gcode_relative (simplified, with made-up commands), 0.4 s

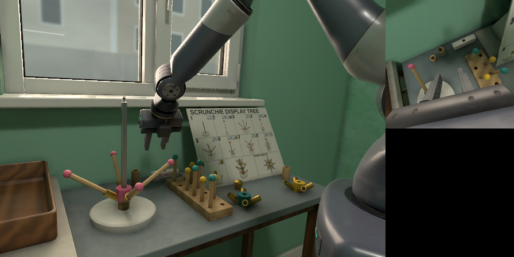R 625 -97 173, 44 -34 -83, -60 -80 1, 39. Camera 178 498 357, 47 -87 -17, -87 -48 5

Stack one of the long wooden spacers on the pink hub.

G91 G1 X78.6 Y-40.7 Z-56.7 A-3.9 B-6.3 C-1.9 S38.6
